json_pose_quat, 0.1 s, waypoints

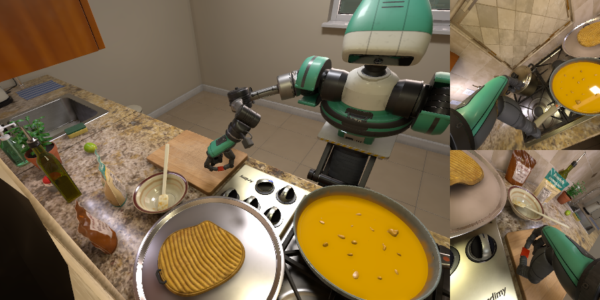R 538 -320 62, 1 0 -100, 69 -73 0, 9, tips 18 30 107, 18 63 108, 6 44 63, -10 42 56, -22 41 51. L 476 320 385, 0 0 -100, -100 0 0, 96, tips 15 12 123, 21 -106 124, 4 -106 125, -13 -107 122, -28 -104 102. Camera 988 107 644, -59 -52 -62, -61 79 -8
{"right": {"position": [0.538, -0.320, 0.062], "rotation": [0.000, 0.929, 0.370, 0.004], "gripper": 0.009, "thumb": [0.018, 0.030, 0.107], "index": [0.018, 0.063, 0.108], "middle": [0.006, 0.044, 0.063], "ring": [-0.010, 0.042, 0.056], "little": [-0.022, 0.041, 0.051]}, "left": {"position": [0.476, 0.320, 0.385], "rotation": [0.000, 0.707, -0.707, 0.000], "gripper": 0.096, "thumb": [0.015, 0.012, 0.123], "index": [0.021, -0.106, 0.124], "middle": [0.004, -0.106, 0.125], "ring": [-0.013, -0.107, 0.122], "little": [-0.028, -0.104, 0.102]}}

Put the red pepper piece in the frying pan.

{"right": {"position": [0.549, -0.245, 0.099], "rotation": [0.001, 0.911, 0.412, 0.002], "gripper": 0.000, "thumb": [0.018, 0.032, 0.104], "index": [0.019, 0.056, 0.105], "ring": [-0.010, 0.044, 0.056], "little": [-0.021, 0.041, 0.051]}, "left": {"position": [0.477, 0.321, 0.384], "rotation": [0.001, 0.707, -0.707, 0.000]}}
